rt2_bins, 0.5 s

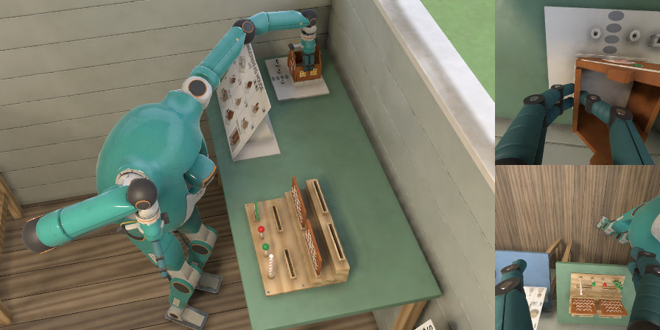R 202 -398 1217, 0 0 -100, -59 81 0, 126, tips 0 -84 140, 12 83 141, -12 83 141. L 329 750 956, 3 -6 -100, -50 86 -7, 1, tips 0 9 145, 12 -10 147, -12 -10 146. Base. Camera 694 -1009 2422, -23 60 -76, 95 32 -3

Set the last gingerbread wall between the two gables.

0 128 128 128 128 128 128 0 128 128 128 128 128 128 128 128 128 128 128 117 128 128 128 255 128 136 134 128 121 132 128 121 132 128 128 128
